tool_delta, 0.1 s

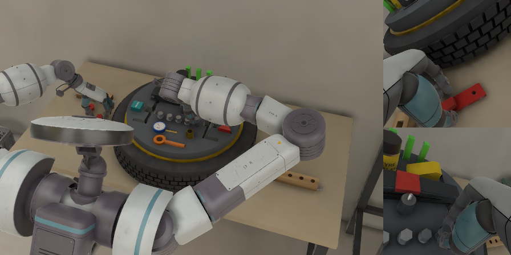R 22 1156 1240, 1 100 2, 76 -2 65, 4, tips 22 40 153, 24 73 155, 9 56 78. L -393 1323 1437, -1 100 0, -100 -1 -4, 35, tips 21 -30 153, 30 -86 154, 6 -86 154. Base. Camera 1359, 0 70 72, 100 0 0

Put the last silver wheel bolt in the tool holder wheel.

R500500506500500500496t502516495i502484495m500500500 L500500505500500500499t500501500i500500500m500500500
